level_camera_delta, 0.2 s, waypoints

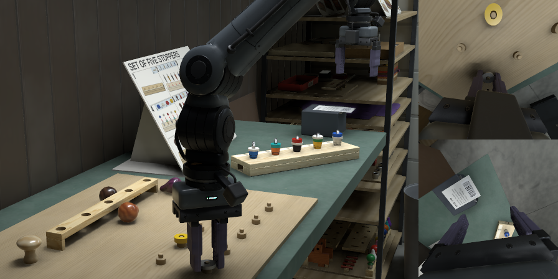R 413 238 1811, 0 100 0, 76 0 -65, 94. L -6 410 919, 0 100 0, 96 0 29, 26. Base. Camera 439, 0 23 97, 100 1 0

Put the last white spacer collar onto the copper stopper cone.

R500500500500500500500 L508459529499499500475 B500500500
